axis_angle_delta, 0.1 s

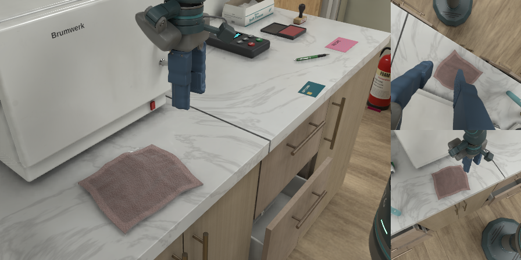R 575 53 197, 1 6 -100, 17 98 6, 49. Camera 390 641 557, 22 -79 -57, -96 -26 0

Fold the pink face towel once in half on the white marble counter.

position: 2.1 -1.3 -5.5; rotation: 0.31 -0.08 -0.95 9.0; gripper: 4.7
